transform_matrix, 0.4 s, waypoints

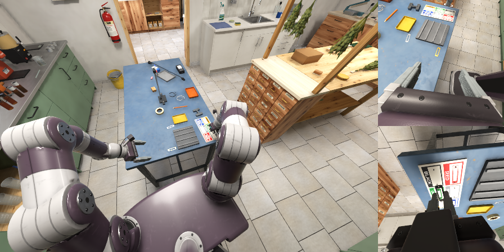R 415 -439 73, 35 -5 -94, 6 100 -4, 16. L 404 42 183, 6 -68 -73, -100 0 -8, 94. Camera 7 -35 845, 53 -27 -80, -45 -89 0
right matrix: -0.935 0.062 0.349 0.415 0.046 0.997 -0.055 -0.439 -0.352 -0.035 -0.935 0.073; gripper: 0.016
left matrix: -0.057 -0.996 0.063 0.404 -0.735 -0.001 -0.678 0.042 0.676 -0.085 -0.732 0.183; gripper: 0.094

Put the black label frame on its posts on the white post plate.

right matrix: -0.933 0.112 0.342 0.401 0.104 0.994 -0.039 -0.449 -0.344 -0.001 -0.939 0.042; gripper: 0.012
left matrix: -0.057 -0.996 0.064 0.405 -0.735 -0.002 -0.678 0.042 0.676 -0.086 -0.732 0.183
